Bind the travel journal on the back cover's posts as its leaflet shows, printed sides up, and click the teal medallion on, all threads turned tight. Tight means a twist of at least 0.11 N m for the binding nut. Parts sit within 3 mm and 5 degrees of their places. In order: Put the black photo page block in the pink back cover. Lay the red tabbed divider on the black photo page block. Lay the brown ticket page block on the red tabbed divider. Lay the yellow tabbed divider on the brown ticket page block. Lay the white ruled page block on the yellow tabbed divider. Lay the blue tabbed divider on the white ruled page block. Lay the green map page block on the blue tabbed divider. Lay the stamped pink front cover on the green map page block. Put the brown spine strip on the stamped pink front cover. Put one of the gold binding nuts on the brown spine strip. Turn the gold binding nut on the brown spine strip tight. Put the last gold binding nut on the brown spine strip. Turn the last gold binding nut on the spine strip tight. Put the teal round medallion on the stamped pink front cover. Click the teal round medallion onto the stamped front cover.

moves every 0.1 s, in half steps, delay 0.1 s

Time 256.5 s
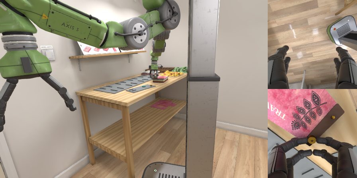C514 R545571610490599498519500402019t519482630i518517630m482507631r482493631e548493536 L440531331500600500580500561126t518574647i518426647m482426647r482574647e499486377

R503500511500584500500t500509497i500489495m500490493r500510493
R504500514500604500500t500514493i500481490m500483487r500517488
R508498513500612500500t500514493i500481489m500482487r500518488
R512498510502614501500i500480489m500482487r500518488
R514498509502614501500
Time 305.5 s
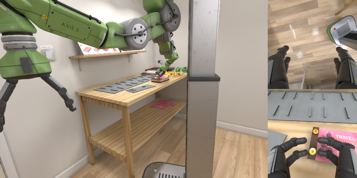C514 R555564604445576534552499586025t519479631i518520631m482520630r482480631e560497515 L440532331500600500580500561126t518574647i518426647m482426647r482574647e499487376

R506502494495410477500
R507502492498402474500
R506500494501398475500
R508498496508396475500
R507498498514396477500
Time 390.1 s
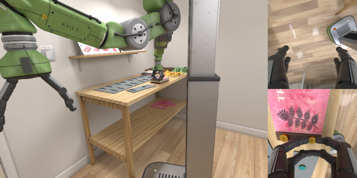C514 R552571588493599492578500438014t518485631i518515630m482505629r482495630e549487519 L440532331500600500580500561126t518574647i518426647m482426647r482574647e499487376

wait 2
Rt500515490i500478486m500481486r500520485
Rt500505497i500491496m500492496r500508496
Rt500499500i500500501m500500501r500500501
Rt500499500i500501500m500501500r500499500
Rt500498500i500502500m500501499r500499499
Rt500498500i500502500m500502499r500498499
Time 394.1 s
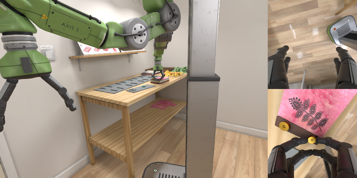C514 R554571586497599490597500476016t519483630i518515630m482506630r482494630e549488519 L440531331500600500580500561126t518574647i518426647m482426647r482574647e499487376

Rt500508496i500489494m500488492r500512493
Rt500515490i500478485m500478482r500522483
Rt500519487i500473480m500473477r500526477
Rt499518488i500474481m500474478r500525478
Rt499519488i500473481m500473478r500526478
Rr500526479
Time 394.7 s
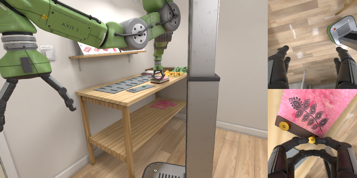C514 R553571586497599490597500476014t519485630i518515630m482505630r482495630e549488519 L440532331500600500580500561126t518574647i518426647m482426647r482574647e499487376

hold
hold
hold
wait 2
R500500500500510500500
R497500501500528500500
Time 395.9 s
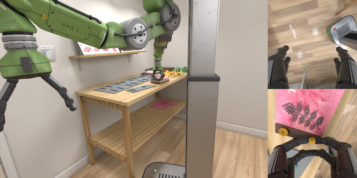C514 R553571587496599490590500456014t519485630i518515630m482505630r482495630e549487519 L440531331500600500580500561126t518574647i518426647m482426647r482574647e499487377

hold
hold
R498498499499518502500
R497498501500534500500
R497500501500530500500
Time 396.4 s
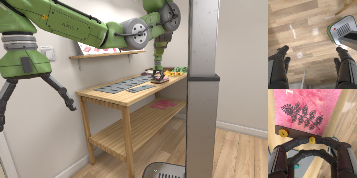C514 R552571587495599491587500450014t519485630i518515630m482505630r482495630e549487519 L440531331500600500580500561126t518574647i518426647m482426647r482574647e499487376

R498500499500518500500
R500500500502512501500
R500500500502508501500
R503498499500506500500
hold
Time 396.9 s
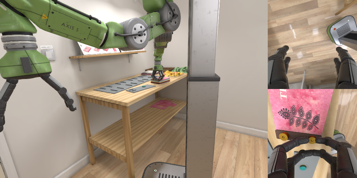C514 R552571588494599492577500436014t519485631i518515630m482505630r482495630e549486519 L440532331500600500580500561126t518574647i518426647m482426647r482574647e499487376

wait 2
Rt499510494i500485492m500485490r500515490
Rt500501500i500499500m500499500r500501500
R500500500t500499500i500501500m500501500r500499500
Rt500498500i500502500r500499500
Rt500498499m500501499r500499499
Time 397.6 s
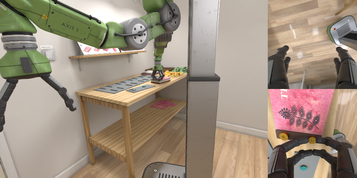C514 R552571588494599492576500435017t519484631i518517631m482506631r482493631e549486519 L440532331500600500580500561126t518574647i518426647m482426647r482574647e499487376

Rt500497499i500502499m500502499r500498499
Rt500492500i500508500m500511500r500489500
Rt500495500i500508500m500513500r500488500
Rt500498501i500505500
Ri500499500
Ri500497500
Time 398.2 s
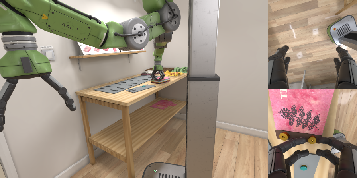C514 R552571588494599492576500435031t519477630i518524630m482518630r482482630e549486519 L440531331500600500580500561126t518574647i518426647m482426647r482574647e499487376

Rt500501500i500496500
hold
hold
R506496495500470500500
R511494493500442500500t499500500
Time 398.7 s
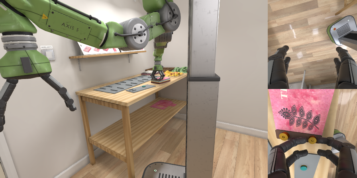C514 R552571588494599492576500435026t519479630i518520630m482520631r482480630e549486519 L440531331500600500580500561126t518574647i518426647m482426647r482574647e499487376

R513494493499432502500t500501500
R510498495499436502500t500501500
R507502498500460500500
R503502499
R501500498500498500500
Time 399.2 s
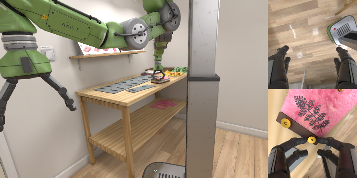C514 R554570586498599489598500480025t518479631i518520630m482520631r482480630e549487519 L440531331500600500580500561126t518574647i518426647m482426647r482574647e499487376

R501500498
hold
hold
Rt500505500i500496500m500495500r500505500
R501500496
Ri500496500m500495500
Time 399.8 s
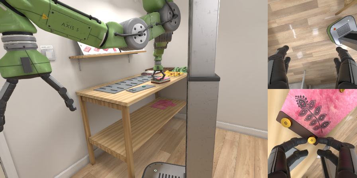C514 R554571586498599489598500481020t518482631i518518630m482518631r482482630e549487519 L440531331500600500580500561126t518574647i518426647m482426647r482574647e499487376

Rt500498500i500496500m500495500r500505500
Ri500496501m500495500
Ri500501500m500495500r500505500
Rm500495500r500505500
Rm500495500r500505500
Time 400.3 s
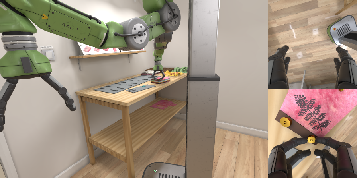C514 R554571586498599489598500481019t518481631i518516631m482511631r482489630e549487519 L440531331500600500580500561126t518574647i518426647m482426647r482574647e499487377

Rm500495500r500505500
Rm500495500r500505500
Rt500509496i500489495m500491494r500509494
Rt500517492i500479488m500481486r500518486
Rt500521487i500473481m500475477r500525478
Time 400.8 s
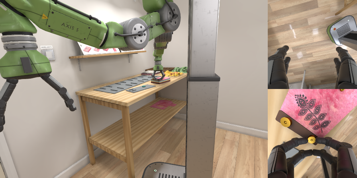C514 R554571586498599489598500481015t518484630i518515629m482506630r482494630e549487519 L440532331500600500580500561126t518574647i518426647m482426647r482574647e499487376

Rt500519488i500474482m500476479r500524480
Rt500519488i500473482m500475480r500525481
Ri500472481
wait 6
R500500500500510500500
R497500501500528500500
R497500501500534500500
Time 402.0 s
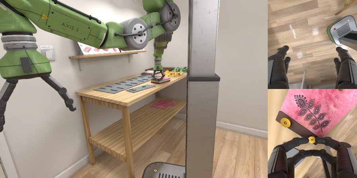C514 R554571586498599489597500477014t519485631i518515630m482505630r482495629e549487519 L439532331500600500580500561126t518574647i518426647m482426647r482574647e499487376

R498500499502524501500
R500500500500514500500
R500500500500510500500
R500500500500508500500
hold
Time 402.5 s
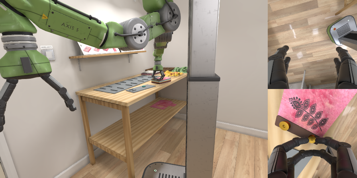C514 R553571586496599491592500460014t519485631i518515630m482505630r482495629e549487519 L440532331500600500580500561126t518574647i518426647m482426647r482574647e499487376

hold
Rt499515490i500478486m500480485r500520486
Rt500506497i500491496m500492496r500508496
Rt500499500i500500501m500500501r500500501
Ri500501500m500501500r500499500
Rt500498500i500502500m500501499r500498499
Rt500498500i500502500m500502499r500498499
Rt500495500i500505500m500506500r500494500
Rt500492500i500508500m500512500r500488501
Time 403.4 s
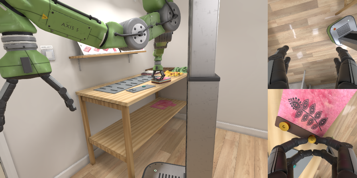C514 R553571587496599491591500459019t519482631i518517631m482508630r482492630e549487519 L440532331500600500580500561126t518574647i518426647m482426647r482574647e499487376

Ri500505500m500511500
Rt500495500m500508500
hold
Rt500499500r500498500
Rt500502500
Rt500504500
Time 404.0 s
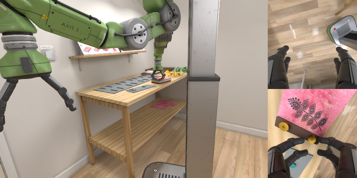C514 R553571587496599490591500459033t519474631i518523631m482520631r482480631e549487519 L440532331500600500580500561126t518574647i518426647m482426647r482574647e499487376

Ri500498499m500499499r500501499
Rt500505499i500495498m500495498r500505498
Rt500506497i500491496m500492496r500509496
R501498498t500506497i500491496m500492496r500509496
R501496498t500501499i500498499m500499499r500502499
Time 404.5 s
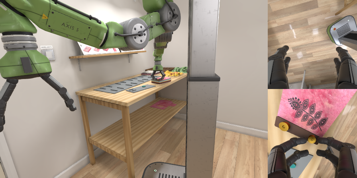C514 R553571587496599490591500459022t519480629i518519629m482516629r482484629e549487519 L440531331500600500580500561126t518574647i518426647m482426647r482574647e499487376

R501494498t500493502i500508502m500510503r500490502
R501488498t500488503i500513503m500516504r500483504
R501480498i500512503m500514503r500485503
R495474494501498503500
R489474488503492505500t500498501
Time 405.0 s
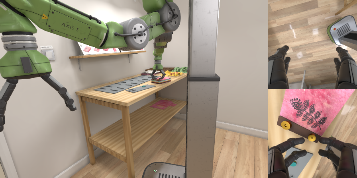C514 R553568586496599491591500459037t519472631i518526630m482526630r482474630e549486518 L440531331500600500580500561126t518574647i518426647m482426647r482574647e499487376

R477480478512466514500
R467486471523440526500t500500499m500501500
R460492462528430530500t500500499
R456496459533428529500
R454498458537428528500
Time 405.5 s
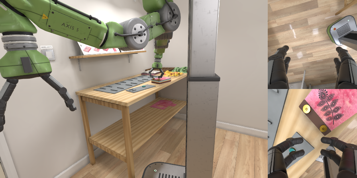C514 R545564581482598501598518496042t519471631i518529631m482529631r482471631e548487505 L440531331500600500580500561126t518574647i518426647m482426647r482574647e499487377

R454498460540430525500
R452500460545432523500
R452500460548434519500
R452500460552436516500
R455504463554440515500
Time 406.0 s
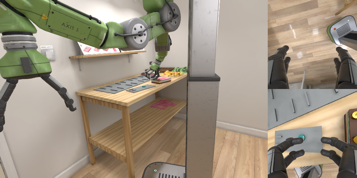C514 R532563570456588518573524564043t519470631i518529631m482529631r482471631e546492485 L440532331500600500580500561126t518574647i518426647m482426647r482574647e499487377

R457512472546450512500
R457522482534464511500
R463530497519480506500
R471534506
R479526506
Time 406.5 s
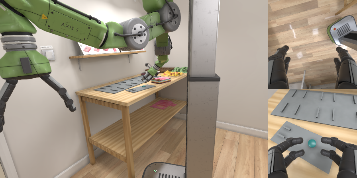C514 R519566564439575527540500592043t519470631i518529631m482529631r482471631e544497476 L440532330500600500580500561126t518574647i518426647m482426647r482574647e499487376

R490514505
R497504503
hold
hold
hold
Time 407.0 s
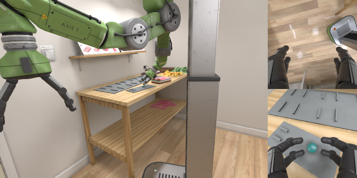C514 R516570566439575527540500592043t519470631i518529631m482529631r482471631e545498477 L440532331500600500580500561126t518574647i518426647m482426647r482574647e499487376

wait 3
R497504501
R495506503
R491510503
R488512505
R490512505
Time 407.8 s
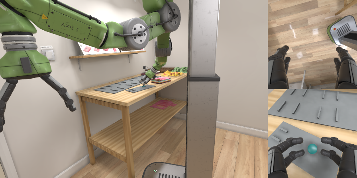C514 R515571566439575526540500592043t519470631i518529631m482529631r482471631e545499478 L440532331500600500580500561126t518574647i518426647m482426647r482574647e499487376

R492512506
R495514503
R500514500
R502510501
R502508501
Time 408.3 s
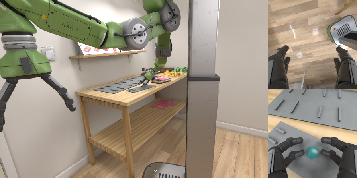C514 R513575567439575526540500592043t519470631i518529631m482529631r482471631e545500479 L440532331500600500580500561126t518574647i518426647m482426647r482574647e499487376

hold
hold
hold
Rt500504500i500497500m500498501r500503501
R503502499t500509500i500491500m500492501r500508501
Rt500510500i500495500m500490500r500511500
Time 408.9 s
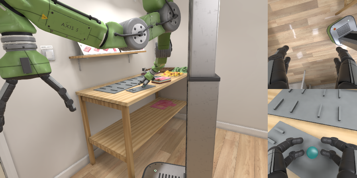C514 R513575567439575527540500592041t519471631i518529631m482529630r482470630e545500479 L440532330500600500580500561126t518574647i518426647m482426647r482574647e499487376

Rt500503500i500495500m500495500r500505500
Ri500495500m500495500r500505500
Rt500499500m500500499r500500499
Rt500502500m500500499r500500499
Rt500501500m500499500r500501500
